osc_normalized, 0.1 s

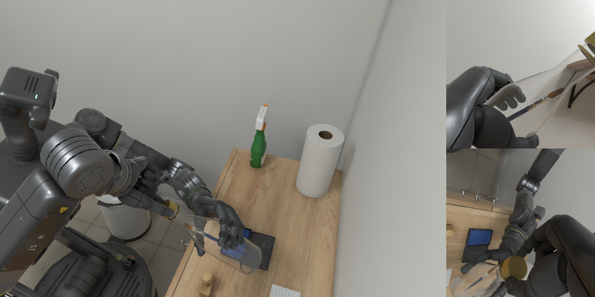R 517 -95 1171, 64 22 -73, -67 64 -39, 16, tips 15 25 124, 15 67 125, 7 45 62, -10 43 56, -22 42 51. L 608 -88 1072, 29 -95 -12, -72 -14 -69, 45, tips 16 -18 124, 21 -78 125, 4 -78 125, -12 -82 122, -27 -91 109. Camera 744 -426 1666, -23 71 -67, 95 31 0

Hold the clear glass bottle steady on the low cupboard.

[0.005, 0.000, -0.001, 0.199, 0.068, -0.225, 0.99, 0.000, 0.000, 0.000, 0.000, 0.000, 0.000, 0.000, 0.000, 0.000, 0.000, 0.000, 0.000, 0.000, 0.000, 0.000, 0.000, 0.000, 0.000, 0.000, 0.000, 0.000, 0.37, 0.000, 0.000, 0.000, 0.000, 0.000, 0.000, 0.000, 0.000, 0.000, 0.000, 0.000, 0.000, 0.000, 0.000, 0.000]
